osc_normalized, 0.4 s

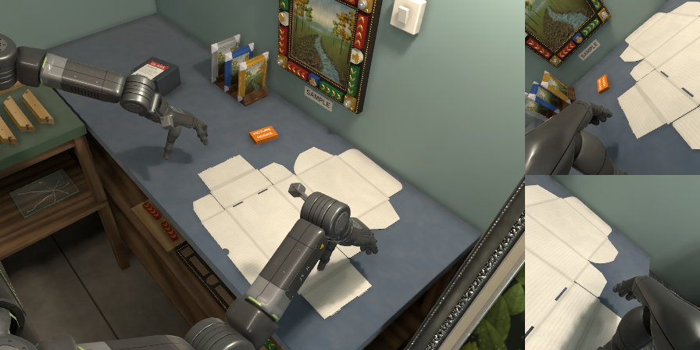R 655 -207 75, -10 0 -100, 99 -6 -10, 96, tips 15 -12 123, 21 106 124, 4 106 125, -13 107 122, -28 104 102. L 568 286 104, -6 0 -100, -100 4 6, 96, tips 15 12 123, 21 -106 124, 4 -106 125, -13 -107 122, -28 -104 102. Base. Camera 131 -576 928, 45 55 -70, 78 -63 0

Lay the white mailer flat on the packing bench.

[0.008, -0.001, -0.172, 0.000, 0.000, 0.000, -1.00, 0.000, 0.000, 0.000, 0.000, 0.000, 0.000, 0.000, 0.000, 0.000, 0.000, 0.000, 0.000, 0.000, 0.000, 0.000, 0.505, -0.377, -0.132, -0.002, 0.050, -0.040, -1.00, 0.000, 0.000, 0.000, 0.000, 0.000, 0.000, 0.000, 0.000, 0.000, 0.000, 0.000, 0.000, 0.000, 0.000, 0.000, 0.000, 0.000, 0.000]
